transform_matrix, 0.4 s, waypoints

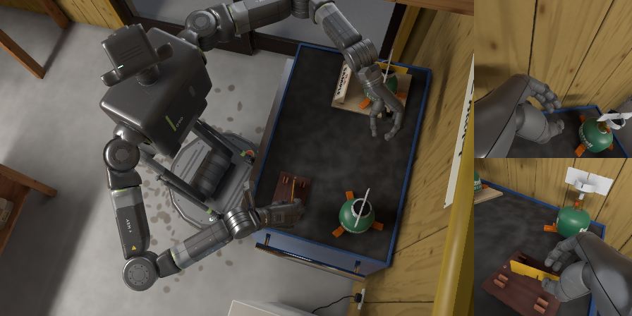R 466 -73 54, -5 48 -88, 92 36 14, 17, tips 15 31 124, 24 63 125, 6 63 125, -10 40 66, -21 39 59. L 614 188 232, 19 -74 -65, -97 -25 0, 17, tips 15 -31 124, 24 -63 126, 6 -63 125, -10 -40 66, -21 -39 59. Base. Camera 624 -323 1424, -26 21 -94, 86 50 -13
right matrix: -0.387 0.920 -0.054 0.466 0.799 0.364 0.479 -0.073 0.460 0.142 -0.876 0.054; gripper: 0.017; thumb: 0.015 0.031 0.124; index: 0.024 0.063 0.125; middle: 0.006 0.063 0.125; ring: -0.010 0.040 0.066; little: -0.021 0.039 0.059
left matrix: 0.164 -0.968 0.189 0.614 -0.624 -0.250 -0.740 0.188 0.764 0.004 -0.645 0.232; gripper: 0.017; thumb: 0.015 -0.031 0.124; index: 0.024 -0.063 0.126; middle: 0.006 -0.063 0.125; ring: -0.010 -0.040 0.066; little: -0.021 -0.039 0.059
base: 0.000 0.000 0.000

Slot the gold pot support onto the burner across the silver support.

right matrix: -0.387 0.920 -0.053 0.466 0.799 0.364 0.479 -0.073 0.460 0.143 -0.876 0.041; gripper: 0.018; thumb: 0.015 0.030 0.125; middle: 0.006 0.063 0.126; little: -0.022 0.039 0.059
left thumb: 0.014 -0.031 0.124; middle: 0.006 -0.062 0.125; little: -0.021 -0.040 0.059
